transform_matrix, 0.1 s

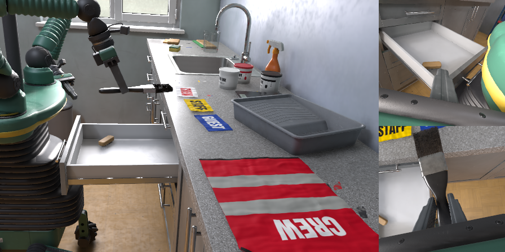R 473 -277 416, 39 8 -92, 21 -98 0, 26. L 184 284 195, 61 -66 -43, -75 -67 -3, 0. Base. Camera 578 -1413 752, 10 92 -38, 99 -8 7
right matrix: 0.896 0.214 0.388 0.473 0.197 -0.977 0.084 -0.277 0.397 0.001 -0.918 0.416; gripper: 0.026
left matrix: 0.267 -0.746 0.610 0.184 -0.341 -0.666 -0.664 0.284 0.902 -0.031 -0.432 0.195; gripper: 0.000
base: 0.000 0.000 0.000

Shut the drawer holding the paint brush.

right matrix: 0.910 0.050 0.411 0.492 0.048 -0.999 0.015 -0.328 0.412 0.007 -0.911 0.444; gripper: 0.000
left matrix: 0.281 -0.786 0.551 0.158 -0.379 -0.618 -0.689 0.264 0.882 -0.015 -0.472 0.156
